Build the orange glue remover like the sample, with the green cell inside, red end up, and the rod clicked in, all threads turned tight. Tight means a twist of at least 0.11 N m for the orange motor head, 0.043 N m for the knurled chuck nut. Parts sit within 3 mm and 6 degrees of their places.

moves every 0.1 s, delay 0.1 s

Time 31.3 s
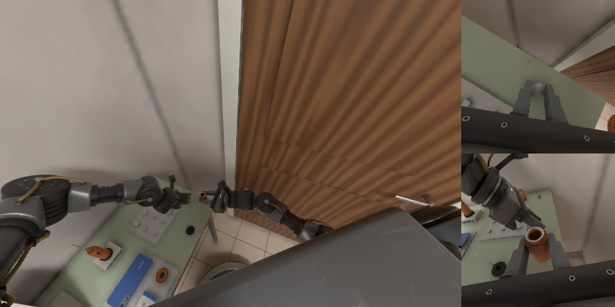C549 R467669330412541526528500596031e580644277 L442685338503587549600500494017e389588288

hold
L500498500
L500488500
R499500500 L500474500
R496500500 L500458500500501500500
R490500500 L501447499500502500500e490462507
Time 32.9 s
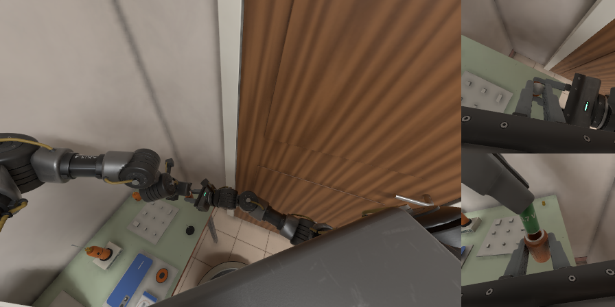C549 R450669331412541526529500596031e567645282 L452649332507587549599500485017e390562295

hold
hold
hold
R500500499
hold
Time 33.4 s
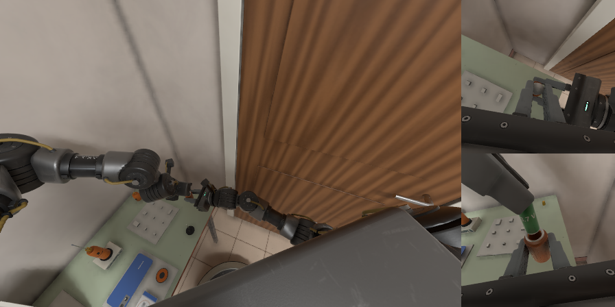C549 R450669331412541526529500596031e567645282 L452649332507587549599500485017e390563295

hold
hold
L501500499
L502502499
L502503499
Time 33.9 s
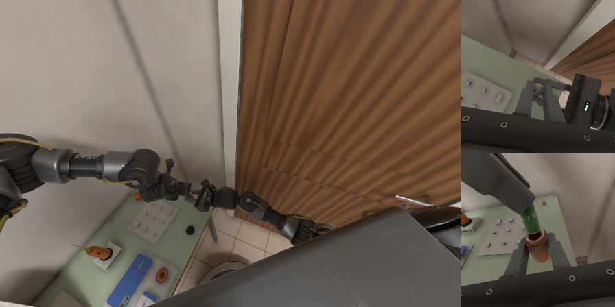C549 R450669331412541526529500596031e567645282 L452649331507587549599500485017e390563296

L501503499
L500504499
L500505500
R500500500 L500506500
L500507500
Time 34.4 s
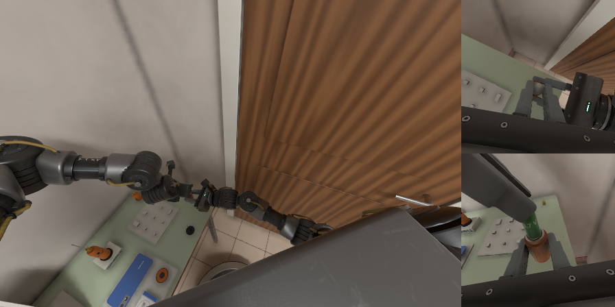C549 R450669331413541526529500596031e567645282 L453651331507587549599500485017e391565296

L500510500
L500511500
L500511500
L500511499
L500509499
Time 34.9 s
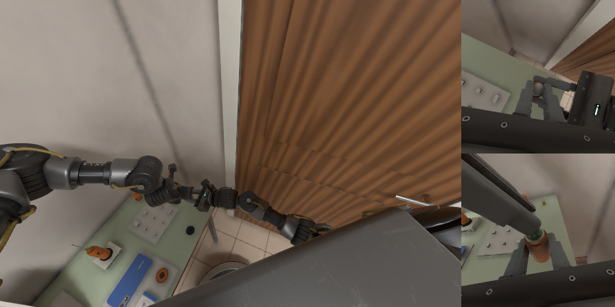C549 R450669331412541526529500596031e567645282 L453656331507587549599500485017e390569295

L500506500
L500504500
hold
L500501500
hold
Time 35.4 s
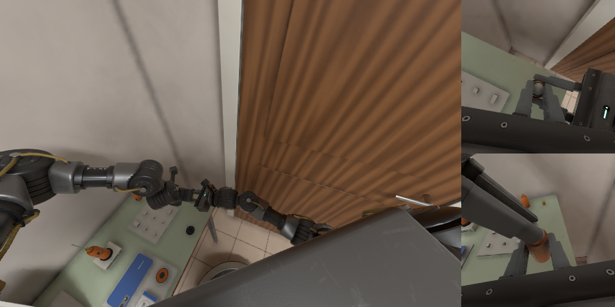C549 R450669331412541526529500596031e567645282 L453660331507587549599500485017e390572294

hold
hold
L500500499500500500513
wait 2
L501499500
hold
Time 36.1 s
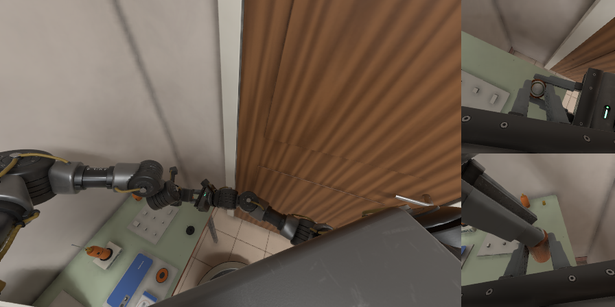C549 R450669331412541526528500596031e567645282 L453660331507587549599500485030e390572294

hold
L500500500
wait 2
L497488500499501501500
L491478501497503502540
L476478502491507506540
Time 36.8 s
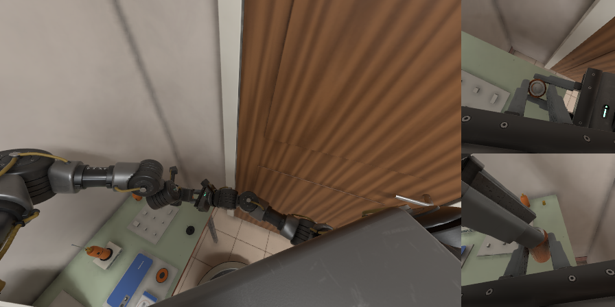C549 R450669331412541526529500596031e567645282 L452658331507587548599501485030e390570294

L460486503485513510540
L449495505483518513540
Re500500499 L446505506484522514527e491480495
L445510508485526515500
L446511509486528514500
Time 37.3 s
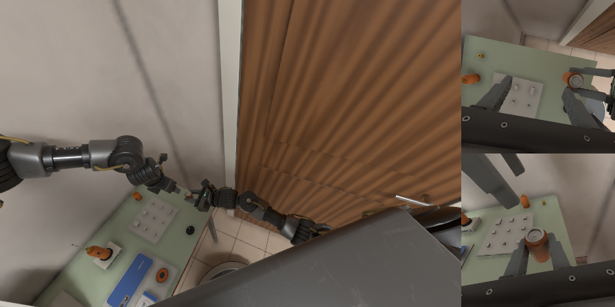C549 R451669331412541526529500596031e567645282 L431653333500597525590511458088e384557292

L446513509487530514500
L445515510487531513500
L446517510487531512500e510510506
L447519510486530511500e511520505
L450523508486528509500e515524507
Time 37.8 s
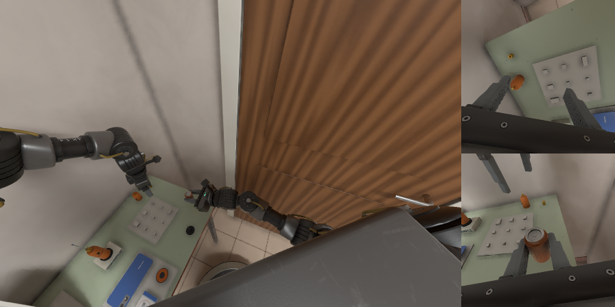C549 R450669331412541526529500596031e567645282 L399662339482598503545511412088e387559294

L457526506488523507500e519523508
L471526503493514504500e514525505
L486524501498506502500e506525499
L495515499e501517498
L499506499
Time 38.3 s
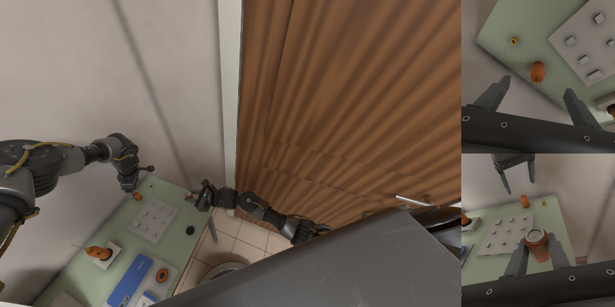C549 R450669331412541526529500596031e567645282 L383673341474596495519500402088e393569296

hold
hold
hold
hold
L497509500
